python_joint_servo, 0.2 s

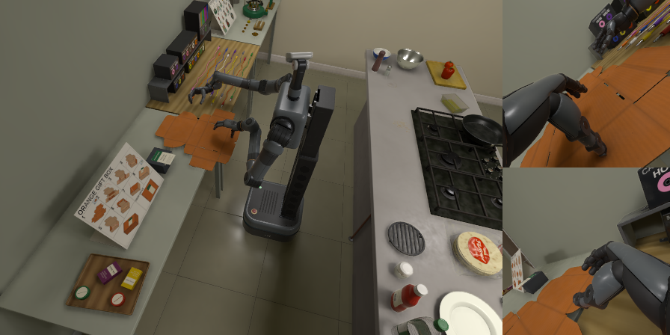R joints 31 40 -12 67 120 -56 -8, 676 -203 949, -7 95 -32, 97 14 18, 48, tips 17 13 124, 26 77 125, 6 78 125, -15 78 121. L joints 16 25 -72 121 -39 -82 71, 429 -36 896, 44 0 -90, -89 13 -44, 96, tips 17 13 122, 29 -106 123, 6 -107 125, -18 -107 121. Torso joints 659. Base. Camera 59 1212 2161, 8 -62 -78, -97 -22 7
right.servo_j([0.543, 0.699, -0.208, 1.169, 2.086, -0.983, -0.144])
right.gripper.move(0.048)
right.move_thumb(0.017, 0.013, 0.124)
right.move_index(0.026, 0.077, 0.125)
right.move_middle(0.006, 0.078, 0.125)
right.move_ring(-0.015, 0.078, 0.121)
left.servo_j([0.271, 0.438, -1.258, 2.110, -0.673, -1.438, 1.238])
left.gripper.move(0.096)
left.move_thumb(0.017, 0.013, 0.122)
left.move_index(0.029, -0.106, 0.123)
left.move_middle(0.006, -0.107, 0.125)
left.move_ring(-0.018, -0.107, 0.121)
torso.move(0.659)
base.move(0.000, 0.000, 0.000)

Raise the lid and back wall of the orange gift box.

right.servo_j([0.595, 0.638, -0.181, 1.027, 2.118, -1.048, -0.194])
right.gripper.move(0.039)
right.move_thumb(0.017, 0.017, 0.124)
right.move_index(0.026, 0.072, 0.125)
right.move_middle(0.006, 0.073, 0.125)
right.move_ring(-0.015, 0.073, 0.121)
left.servo_j([0.260, 0.449, -1.262, 2.085, -0.684, -1.408, 1.263])
